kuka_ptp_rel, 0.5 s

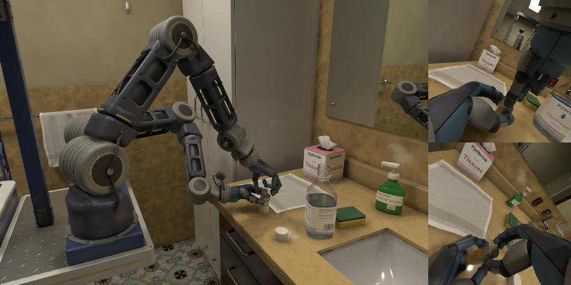R joints -25 37 -14 121 70 -16 -31, 692 -73 85, 0 0 -100, 90 -44 0, 31, tips 12 18 104, 19 61 105, 5 61 105, -8 34 56. L joints 30 88 48 126 -22 -79 26, 691 -67 52, 52 -83 -21, -85 -53 0, 21, tips 13 -22 104, 20 -56 105, 7 -57 105, -9 -34 48. Torso joints 545. Camera 208 -820 519, 37 88 -29, 92 -39 -3

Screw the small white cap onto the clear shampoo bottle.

R: PTP_REL {A1 -0.23, A2 0.05, A3 -0.15, A4 -0.12, A5 0.42, A6 0.08, A7 -0.29}
R: GRIP(16.4)
R: SET_thumb({thumb_x -0.1, thumb_y 11.4, thumb_z -0.1})
R: SET_index({index_x 0.0, index_y -11.2, index_z 0.0})
R: SET_middle({middle_x 0.0, middle_y -11.1, middle_z -0.1})
L: PTP_REL {A1 -0.08, A2 0.32, A3 -0.25, A4 -0.32, A5 -0.30, A6 0.01, A7 0.11}
L: GRIP(6.5)
L: SET_ring({ring_x 0.0, ring_y -0.9, ring_z -0.8})
